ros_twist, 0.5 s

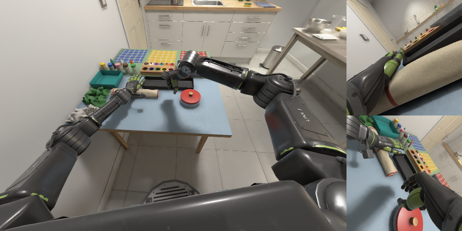R 597 -78 97, 0 0 -100, 91 41 -1, 28, tips 15 25 125, 21 69 125, 4 69 125, -13 68 122, -27 71 109. L 751 130 -12, 50 -15 -85, -84 14 -52, 29, tips 55 -104 74, 26 -143 97, 5 -153 102, -17 -145 98, -40 -123 86. Base. Camera 98 -10 518, 60 -9 -79, -14 -99 0

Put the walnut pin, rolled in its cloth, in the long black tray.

right_twist: {linear: {x: 0.001, y: 0.000, z: 0.000}, angular: {x: 0.00, y: 0.00, z: 0.00}}
right_gripper: {position: 0.028}
right_thumb: {thumb_x: 0.000, thumb_y: 0.000, thumb_z: 0.000}
right_index: {index_x: 0.000, index_y: 0.000, index_z: 0.000}
right_middle: {middle_x: 0.000, middle_y: 0.000, middle_z: 0.000}
right_ring: {ring_x: 0.000, ring_y: 0.000, ring_z: 0.000}
right_little: {little_x: 0.000, little_y: 0.000, little_z: 0.000}
left_twist: {linear: {x: 0.000, y: 0.001, z: 0.054}, angular: {x: 0.00, y: -0.01, z: 0.00}}
left_gripper: {position: 0.030}
left_thumb: {thumb_x: 0.000, thumb_y: 0.000, thumb_z: 0.002}
left_index: {index_x: 0.000, index_y: 0.000, index_z: 0.000}
left_middle: {middle_x: 0.000, middle_y: 0.000, middle_z: 0.000}
left_ring: {ring_x: 0.000, ring_y: 0.000, ring_z: 0.000}
left_little: {little_x: 0.000, little_y: 0.000, little_z: 0.000}
cmd_vel: {linear: {x: 0.000, y: 0.000}, angular: {z: 0.000}}
